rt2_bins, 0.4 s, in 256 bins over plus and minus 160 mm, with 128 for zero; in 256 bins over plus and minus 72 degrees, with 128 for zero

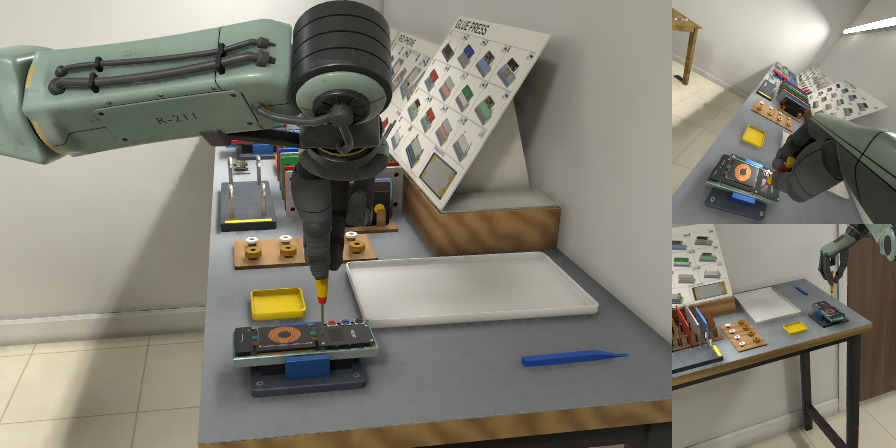R 571 -228 148, 4 12 -99, 57 81 12, 1, tips 22 45 148, 31 67 150, 8 63 149, -14 50 70. Base. Camera 245 -787 425, 49 80 -35, 85 -52 0

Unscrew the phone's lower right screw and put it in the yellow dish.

0 127 129 130 127 127 69 255 128 128 128 128 128 128 128 128 128 128 128 128 128 128 128
